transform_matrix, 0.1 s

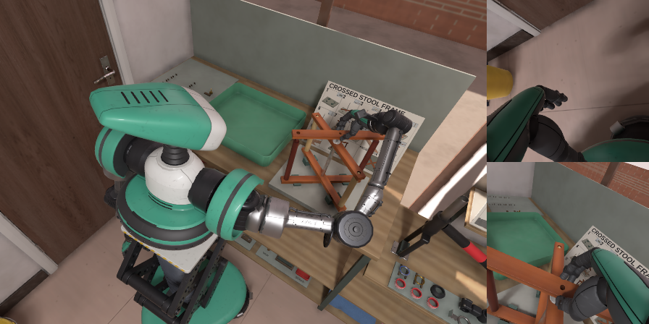R 505 -362 1150, -5 33 -94, 85 51 14, 24, tips 15 26 124, 24 64 126, 8 65 125, -10 43 56, -22 42 50. L -5 334 321, 5 -47 -88, 40 -80 45, 96, tips 15 12 123, 21 -106 124, 4 -106 125, -13 -107 122, -28 -104 102. Base. Camera -340 -409 1829, 59 30 -75, 51 -86 6
right matrix: -0.530 0.846 -0.049 0.505 0.790 0.514 0.333 -0.362 0.307 0.138 -0.942 1.150; gripper: 0.024; thumb: 0.015 0.026 0.124; index: 0.024 0.064 0.126; middle: 0.008 0.065 0.125; ring: -0.010 0.043 0.056; little: -0.022 0.042 0.050
left matrix: 0.914 0.401 0.052 -0.005 0.377 -0.799 -0.468 0.334 -0.146 0.447 -0.882 0.321; gripper: 0.096; thumb: 0.015 0.012 0.123; index: 0.021 -0.106 0.124; middle: 0.004 -0.106 0.125; ring: -0.013 -0.107 0.122; little: -0.028 -0.104 0.102
base: 0.000 0.000 0.000

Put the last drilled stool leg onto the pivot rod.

right matrix: -0.514 0.852 -0.103 0.504 0.806 0.520 0.282 -0.360 0.293 0.062 -0.954 1.149; gripper: 0.009; thumb: 0.021 0.062 0.109; index: 0.021 0.043 0.118; middle: 0.005 0.047 0.117
left matrix: 0.915 0.401 0.052 -0.005 0.377 -0.799 -0.468 0.334 -0.146 0.448 -0.882 0.321
